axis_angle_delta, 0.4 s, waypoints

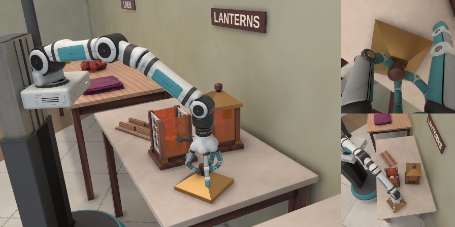R 702 -300 70, 1 0 -100, 95 32 1, 27, tips 0 -29 135, 104 -34 136, 12 15 133, -11 14 132, -104 -34 137. Base. Camera 663 -1412 730, -6 93 -36, 100 4 -7

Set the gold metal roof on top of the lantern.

position: 0.0 0.0 0.8; rotation: -0.55 0.84 0.04 0.5; gripper: 1.3; thumb: 0.0 2.2 -1.7; index: -1.1 0.3 0.7; middle: -1.3 -1.7 -1.6; ring: 1.2 -1.5 -1.4; little: 1.1 0.3 0.7
